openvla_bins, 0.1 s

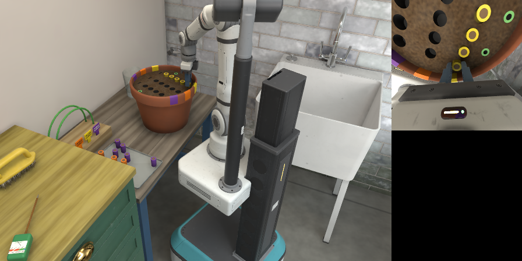R -36 -230 1638, -2 79 61, 23 -59 77, 22. Base. Camera 1046, 1 -79 -61

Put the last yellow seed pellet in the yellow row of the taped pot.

128 130 130 128 128 128 31 128 128 128
